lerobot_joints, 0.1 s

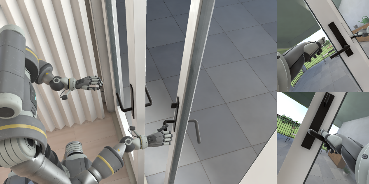R joints 18 12 -33 83 -59 -34 96, 639 -92 896, 72 14 -68, 69 -26 68, 0, tips 54 80 67, 18 53 79, 4 54 82, -10 50 77, -27 57 76. L joints -33 61 -17 136 -64 -36 113, 377 217 975, 66 -25 -71, -73 2 -68, 0, tips 54 -80 67, 20 -68 88, 4 -70 93, -11 -66 89, -27 -57 77. Torso joints 311. Camera 326 -725 2103, 17 60 -78, 96 -28 -1
{"right_j1.pos": 18.0, "right_j2.pos": 12.4, "right_j3.pos": -33.3, "right_j4.pos": 83.3, "right_j5.pos": -58.5, "right_j6.pos": -33.9, "right_j7.pos": 96.1, "right_grip.pos": 0, "right_thumb_x.pos": 54.2, "right_thumb_y.pos": 80.0, "right_thumb_z.pos": 67.3, "right_index_x.pos": 18.4, "right_index_y.pos": 52.8, "right_index_z.pos": 78.8, "right_middle_x.pos": 3.9, "right_middle_y.pos": 54.0, "right_middle_z.pos": 82.1, "right_ring_x.pos": -10.1, "right_ring_y.pos": 49.7, "right_ring_z.pos": 77.3, "right_little_x.pos": -27.0, "right_little_y.pos": 57.5, "right_little_z.pos": 76.0, "left_j1.pos": -32.9, "left_j2.pos": 61.1, "left_j3.pos": -17.2, "left_j4.pos": 135.7, "left_j5.pos": -64.3, "left_j6.pos": -36.2, "left_j7.pos": 112.8, "left_grip.pos": 0, "left_thumb_x.pos": 53.9, "left_thumb_y.pos": -80.3, "left_thumb_z.pos": 67.0, "left_index_x.pos": 19.6, "left_index_y.pos": -67.8, "left_index_z.pos": 88.2, "left_middle_x.pos": 4.2, "left_middle_y.pos": -70.4, "left_middle_z.pos": 93.4, "left_ring_x.pos": -11.1, "left_ring_y.pos": -65.8, "left_ring_z.pos": 88.9, "left_little_x.pos": -26.6, "left_little_y.pos": -57.4, "left_little_z.pos": 76.6, "t1.pos": 311.3}

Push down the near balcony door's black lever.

{"right_j1.pos": 15.8, "right_j2.pos": 11.9, "right_j3.pos": -32.6, "right_j4.pos": 82.4, "right_j5.pos": -67.4, "right_j6.pos": -30.5, "right_j7.pos": 111.4, "right_grip.pos": 0, "right_thumb_x.pos": 54.2, "right_thumb_y.pos": 79.9, "right_thumb_z.pos": 67.4, "right_index_x.pos": 19.1, "right_index_y.pos": 56.2, "right_index_z.pos": 82.2, "right_middle_x.pos": 3.9, "right_middle_y.pos": 47.0, "right_middle_z.pos": 73.0, "right_ring_x.pos": -10.1, "right_ring_y.pos": 43.7, "right_ring_z.pos": 68.3, "right_little_x.pos": -27.0, "right_little_y.pos": 56.9, "right_little_z.pos": 76.0, "left_j1.pos": -33.2, "left_j2.pos": 61.1, "left_j3.pos": -17.1, "left_j4.pos": 135.7, "left_j5.pos": -64.5, "left_j6.pos": -36.2, "left_j7.pos": 113.1, "left_grip.pos": 0, "left_thumb_x.pos": 53.4, "left_thumb_y.pos": -80.9, "left_thumb_z.pos": 66.8, "left_index_x.pos": 19.8, "left_index_y.pos": -67.5, "left_index_z.pos": 88.4, "left_middle_x.pos": 4.2, "left_middle_y.pos": -71.1, "left_middle_z.pos": 93.6, "left_ring_x.pos": -10.8, "left_ring_y.pos": -66.4, "left_ring_z.pos": 88.5, "left_little_x.pos": -26.9, "left_little_y.pos": -57.1, "left_little_z.pos": 76.9, "t1.pos": 311.4}
